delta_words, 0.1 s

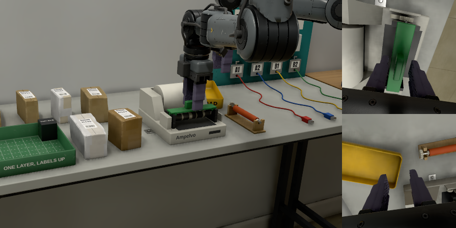R 173 374 1413, 0 100 0, 45 0 -89, 38. L 81 418 1196, 0 100 0, 46 0 -89, 38. Base. Camera 510, 2 35 93, 100 -6 0

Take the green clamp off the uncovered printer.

L tipaway 0 close 38 B500500500
